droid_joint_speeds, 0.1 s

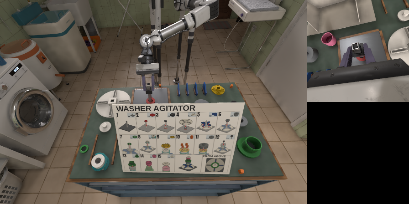R joints -7 100 103 91 127 67 -85, 841 -363 126, 70 -13 -70, -19 -98 0, 31. Torso joints 680. Base. Camera 1329 -403 627, -62 7 -78, 19 98 -7

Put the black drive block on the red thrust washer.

[0.06, -0.20, 0.18, -0.06, 0.24, -0.10, -0.16, 1.00, 0.004, 0.000, 0.000, 0.00]
